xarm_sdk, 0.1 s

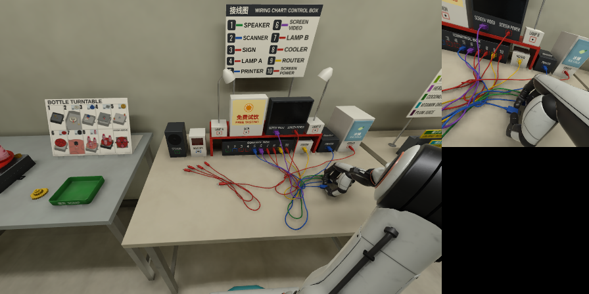R 515 -348 3, 8 33 -94, 97 -24 0, 4, tips 25 48 154, 26 82 157, 9 64 90, -14 60 80, -31 59 73. Base. Head -3 37. Camera 28 150 622, 80 -4 -60, -5 -100 0
arm.set_servo_cartesian([515.4, -348.1, 3.0, 180.0, -19.9, 76.2])
arm.set_gripper_position(24)
arm.move_thumb(24.7, 47.8, 154.2)
arm.move_index(25.6, 81.9, 156.7)
arm.move_middle(9.4, 63.9, 90.2)
arm.move_ring(-14.3, 60.4, 79.9)
arm.move_little(-31.4, 59.0, 72.7)
base.move(0.0, 0.0, 0.0)
head.move(-2.9, 36.9)

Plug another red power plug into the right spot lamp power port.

arm.set_servo_cartesian([517.6, -341.1, 3.0, 180.0, -21.4, 78.2])
arm.set_gripper_position(2)
arm.move_thumb(24.9, 50.9, 153.1)
arm.move_index(26.3, 78.2, 154.8)
arm.move_middle(9.5, 63.9, 90.4)
arm.move_ring(-14.8, 60.2, 80.2)
arm.move_little(-30.9, 58.9, 72.6)
base.move(0.1, 0.0, 0.0)
